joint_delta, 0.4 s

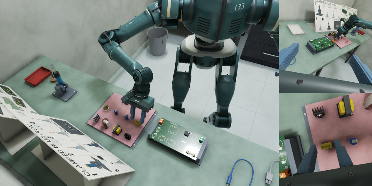R joints 57 58 -64 109 -125 86 67, 488 -305 834, 31 -13 -94, -34 -94 1, 38. L joints 18 28 20 118 -82 91 -30, 424 218 1039, 37 -90 -24, -91 -40 10, 110. Torso joints 337. Base. Camera 970 -136 1562, -64 -19 -74, -20 98 -8

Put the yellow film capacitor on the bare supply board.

R484497493494484484509500 B500500500
